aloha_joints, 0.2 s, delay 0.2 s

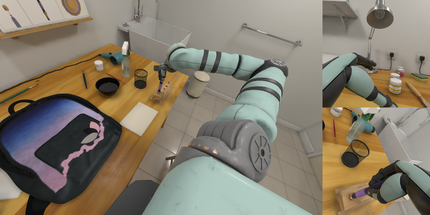R joints -47 91 52 122 81 -80 97, 389 -521 159, 0 0 -100, 72 -69 0, 5, tips 11 31 103, 20 46 104, 6 51 105. L joints -48 52 25 125 46 16 58, 341 450 119, 74 -52 -43, -67 -62 -41, 81, tips 13 10 103, 18 -89 104, 3 -89 105. Torso joints 171. Base. Head -55 43. Camera 149 -67 532, 26 -60 -76, -80 -57 18
[-0.831, 0.908, 0.428, 2.173, 0.810, 0.277, 1.006, 1.00, 0.013, 0.010, 0.103, 0.018, -0.089, 0.104, 0.003, -0.089, 0.105, -0.824, 1.582, 0.907, 2.127, 1.419, -1.394, 1.689, 0.06, 0.011, 0.031, 0.103, 0.020, 0.046, 0.104, 0.006, 0.051, 0.105, 0.171, 0.000, 0.000, 0.000, -0.960, 0.749]

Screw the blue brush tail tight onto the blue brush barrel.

[-0.832, 0.907, 0.430, 2.175, 0.810, 0.276, 1.006, 1.00, 0.013, 0.010, 0.103, 0.018, -0.089, 0.104, 0.003, -0.089, 0.105, -0.794, 1.716, 0.846, 2.118, 1.514, -1.660, 2.207, 0.00, 0.015, 0.050, 0.095, 0.018, 0.039, 0.101, 0.005, 0.038, 0.099, 0.171, 0.000, 0.000, 0.000, -0.959, 0.748]
